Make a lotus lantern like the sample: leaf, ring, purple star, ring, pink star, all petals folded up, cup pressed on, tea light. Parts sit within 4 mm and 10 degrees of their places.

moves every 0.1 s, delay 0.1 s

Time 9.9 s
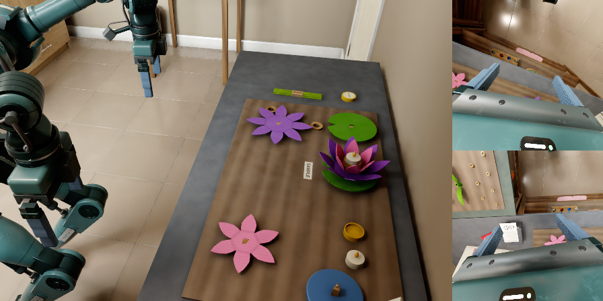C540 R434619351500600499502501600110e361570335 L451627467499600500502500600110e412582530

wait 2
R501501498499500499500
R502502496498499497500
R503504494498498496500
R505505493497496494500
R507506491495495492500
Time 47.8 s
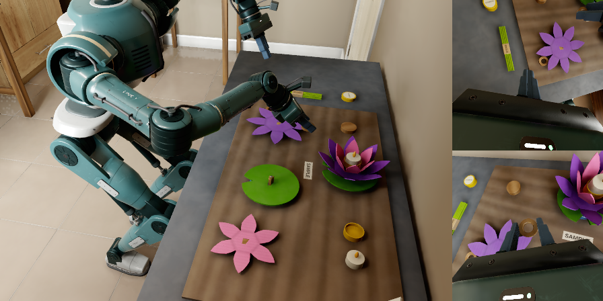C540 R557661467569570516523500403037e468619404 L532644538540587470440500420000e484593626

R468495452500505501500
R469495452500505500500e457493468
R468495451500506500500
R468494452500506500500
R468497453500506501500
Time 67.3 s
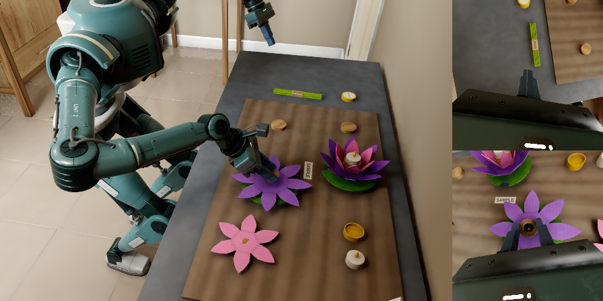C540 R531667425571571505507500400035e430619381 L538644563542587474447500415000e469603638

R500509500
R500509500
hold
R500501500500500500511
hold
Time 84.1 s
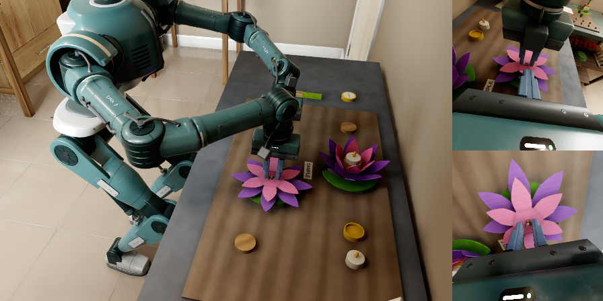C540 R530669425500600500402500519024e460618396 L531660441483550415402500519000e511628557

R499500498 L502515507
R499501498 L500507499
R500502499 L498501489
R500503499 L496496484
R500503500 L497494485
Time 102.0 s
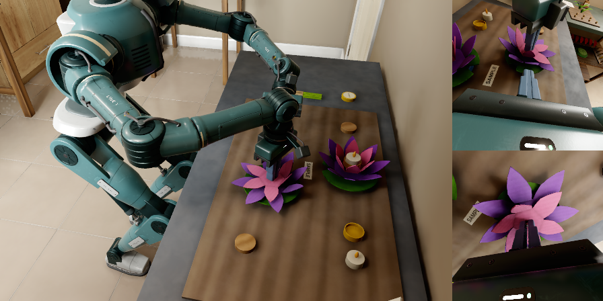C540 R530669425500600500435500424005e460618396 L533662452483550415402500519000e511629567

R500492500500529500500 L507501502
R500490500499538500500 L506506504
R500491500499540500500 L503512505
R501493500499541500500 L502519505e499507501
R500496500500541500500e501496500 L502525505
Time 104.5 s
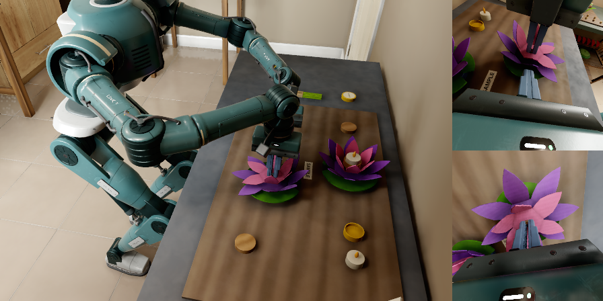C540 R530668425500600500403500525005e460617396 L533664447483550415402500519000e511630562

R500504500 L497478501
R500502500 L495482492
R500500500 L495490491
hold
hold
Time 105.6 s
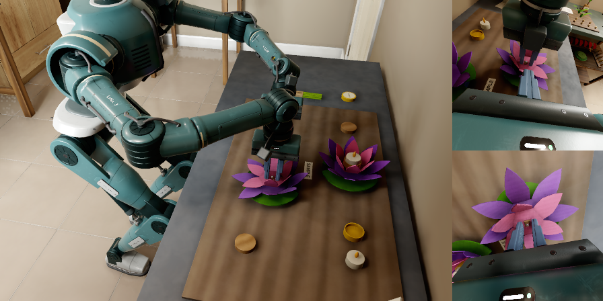C540 R530669425501600500402500520024e460618396 L531658441483550415402500520000e511627557

R500501499 L502521505
L501515505
R499501498 L500507498
R499502498 L498500490
R500503499500499500500 L496496485
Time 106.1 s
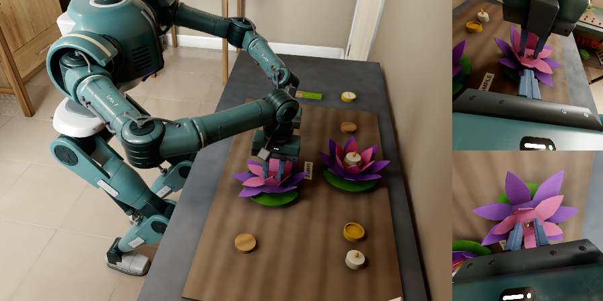C540 R530670424500600500402500520024e460618396 L531665441483550415402500519000e510631556

R500503500 L496494485
L496495484
L497498482
R500502500504500499500 L495501479
R500502500508500499500 L496504479
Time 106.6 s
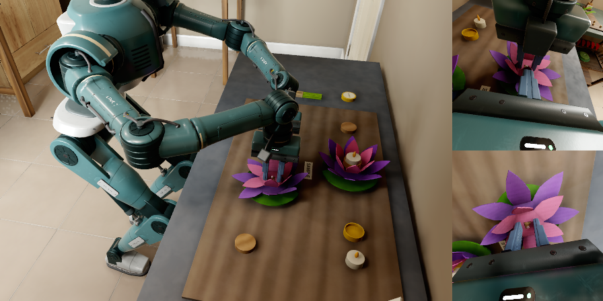C540 R530670424501600502402501519024e459618396 L529663432483550415402500519000e508629547

R500502500510500498500 L496508483
R500502500509500498500 L498511489
R500502500 L499509495
L501505499
R500501501497500501500 L502503508
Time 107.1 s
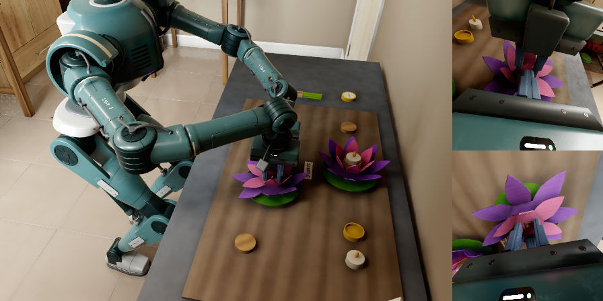C540 R530670424503599513402501519024e456620394 L528666427483549415402500519000e506631542

R500501501493498502500 L504501517
R500500502491488502500 L506495525
R501499502491476501500 L506489527e511490529
R501499501495461500500 L506484525
R501499502499449500491 L505481523
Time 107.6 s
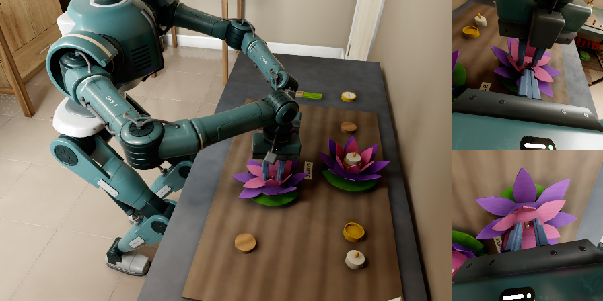C540 R530669425500600500401500486024e460618396 L531662439484550415402500519000e510628554

R500500501501443500500 L506487526
R500500501501446500479 L507496529
R500500500501465500500 L506506526
L503510519
L502508510
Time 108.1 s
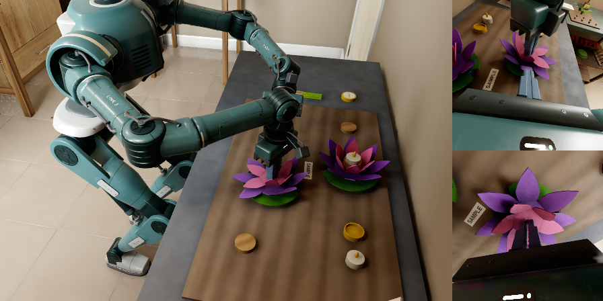C540 R530669425500600500434500425006e460618396 L533661451483550415402500519000e512628567

hold
hold
hold
hold
R500496500499514500500 L516500495
R500492500499528500500 L529500492
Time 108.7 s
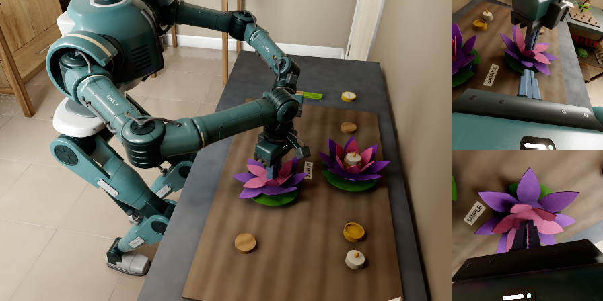C540 R530669425500600500429500429005e460618396 L536662452483550415402500519000e511629566

R501490500499537499500 L523505495
R500491500499540499500e499495499 L510511501
R500493500499541500500e500496500 L504519505
R500496500500540500500e501496500 L503525505
R500498500500538500500e500500500 L502527503
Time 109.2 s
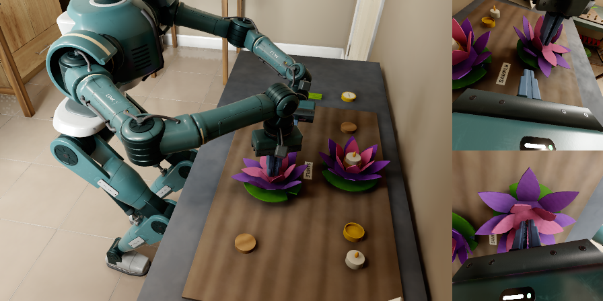C540 R530666425500600500400500492005e460616396 L542669452483550415402500519000e510633561

R500498500499534500500 L499525500
R500498500500521500500 L496515494
R500499500500508500500 L493507488
L491495484
L489487483
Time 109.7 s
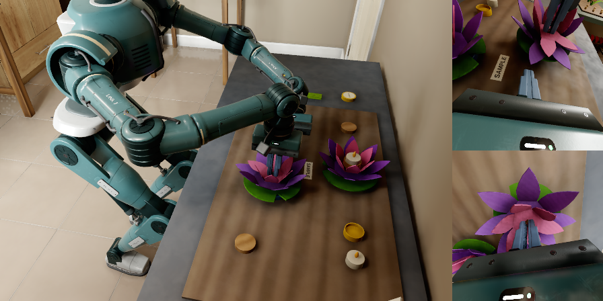C540 R530666425500600500403500525005e460617396 L540675448483550415402500519000e508637557

L489480482
L489476480
L487480478
L486487478
R500499501 L488495481
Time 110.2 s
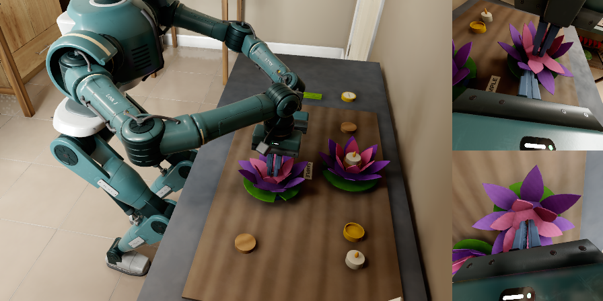C540 R530666424500600500403500525005e460617396 L534666437483550415402500519000e509631550

L493500487
hold
L499501500
L503499506
L507499513
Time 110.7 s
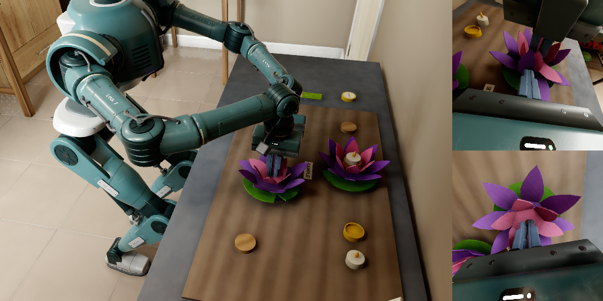C540 R530666425500600500403500525005e460617396 L533666435483550415402500519000e508631548

R500501500 L514499523
R500504500 L516499529
R499506500 L509490527
R499506500 L498481519
R500504500 L487478506
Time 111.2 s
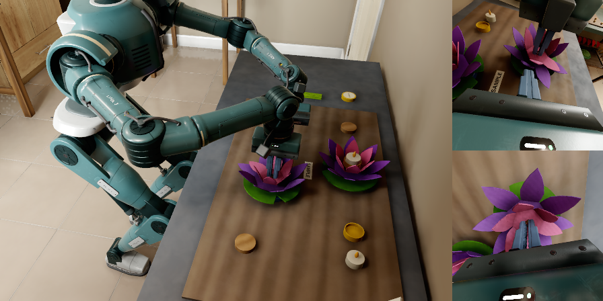C540 R530668425500600500403500524005e460618396 L537662447483550415402500519000e511629560

R500502500 L481483497
R500500500 L486490495
hold
L499500499
hold
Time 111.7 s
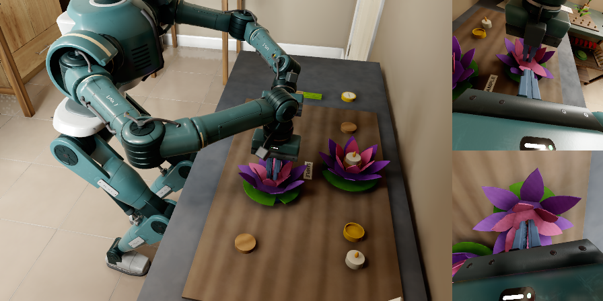C540 R530669425501600500403500525005e460618396 L532657446483550415402500519000e512626562

hold
hold
R500501500500497500519 L500505497
R500501500500494500500 L499511495
L499518495
L500521498
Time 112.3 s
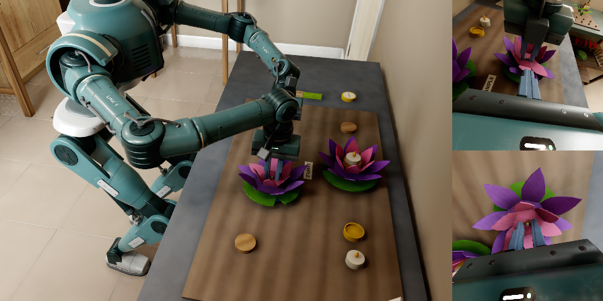C540 R530669425501600500402501519024e460618396 L532661444483550415402500519000e511628560

R500500499 L500519499
L500512498
R500500498 L499504495
R499501498 L497498492
R499503499 L497492488
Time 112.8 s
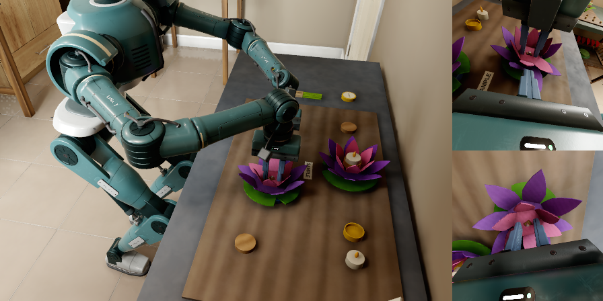C540 R530669424501600500402501519024e460618396 L531666442483550415402500519000e510631557

R500504500 L497490484
L496492481
L495496478
R500502500504500500500 L496500477
R500502500508500499500 L497503479
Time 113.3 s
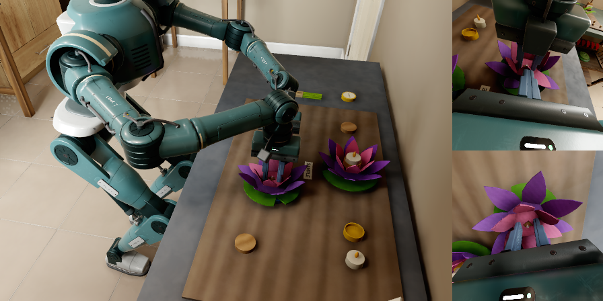C540 R530670424501600502402500519024e459618396 L529663432483550415402500519000e508629547

R500502500510500498500 L497508483
R500502501509500498500 L498511488
R500502500 L499509494
R500502501 L501506500
R500502501497500501500 L503504508
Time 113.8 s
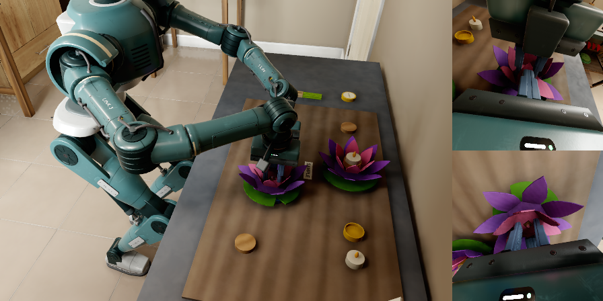C540 R530670424503599513402501520025e457620394 L528665427483549415402500520000e506631542

R500501501493498502500 L506501517
R500500502491488502500 L507495525e511493528
R500499502492475501500 L505489527
R500499501495460500500 L505484526
R500499502499449500491 L506480523
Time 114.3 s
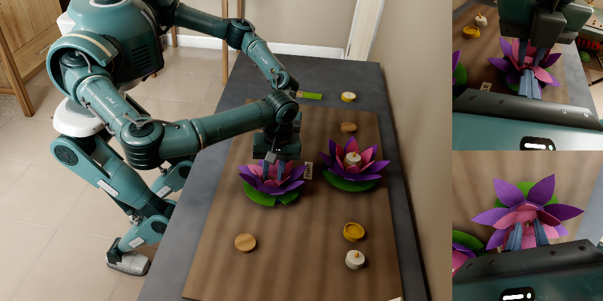C540 R530669425500600500401500486024e460618396 L531662439483550415402500519000e510628554

R500500501500444500500 L509487525
R500500500501446500476e501494500 L511497528
R501500500501465500500 L510507525
R501500500501486500500 L506509518
L502507509
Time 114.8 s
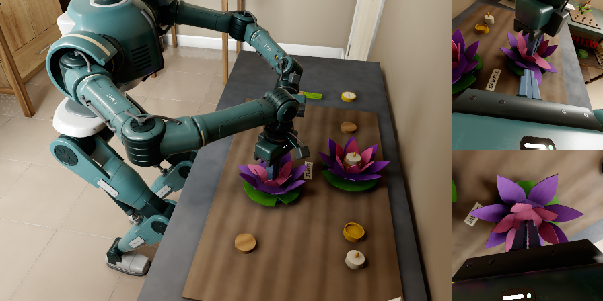C540 R530669425500600500434500425005e460617396 L535661451483550415402500519000e512628565

hold
hold
hold
R501496501500507499500 L498505504
R501492501500514499500 L496511509
R500490500499519500500 L497520510
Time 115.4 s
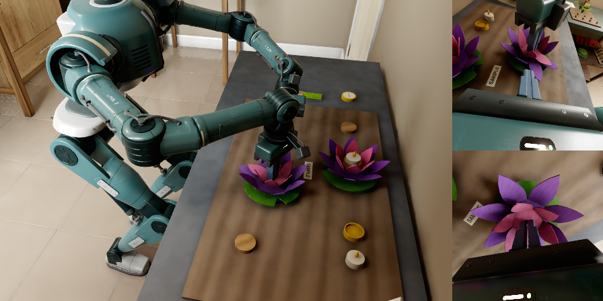C540 R530669425500600501430500429005e460616396 L535663453483550415402500519000e511630568

R500491500499521500500 L499525506
R500493500500520500500 L501528503
R500496500500517500500 L501525500
R500498500500510500500 L498516493
R500499500 L497506486
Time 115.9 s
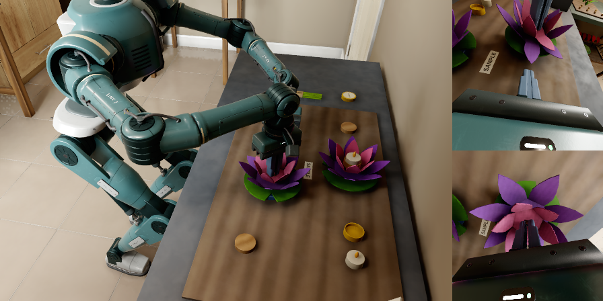C540 R530666425500600500410500456005e460616396 L534675455483550415402500519000e509637567

L495495482
R500499500500500500500 L496487481
L495480480
L495476478
L494480476
